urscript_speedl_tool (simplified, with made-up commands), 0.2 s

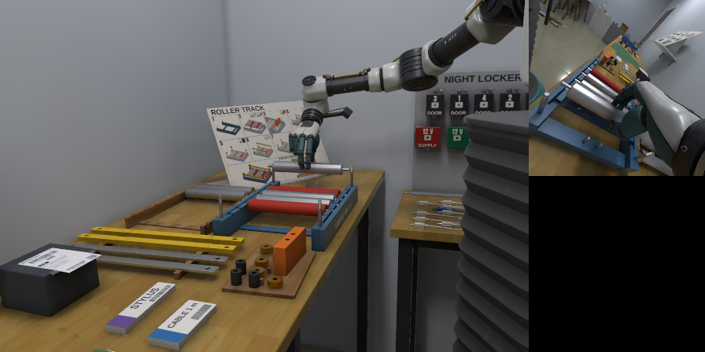R 112 267 1273, -11 96 -27, -34 -29 -89, 26, tips 15 27 124, 23 68 126, 6 68 125, -10 43 56, -22 42 51. Base. Camera 380, -1 22 97, 100 4 0

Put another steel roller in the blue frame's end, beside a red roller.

speedl(in_tool([-0.001, -0.005, 0.020, 0.00, 0.00, 0.00]), a=5)
rq_move(226)
set_thumb([0.000, 0.000, 0.000])
set_index([0.000, 0.000, 0.000])
set_middle([0.000, 0.000, 0.000])
set_ring([0.000, 0.000, 0.000])
set_little([0.000, 0.000, 0.000])
set_base([0.000, 0.000, 0.00])
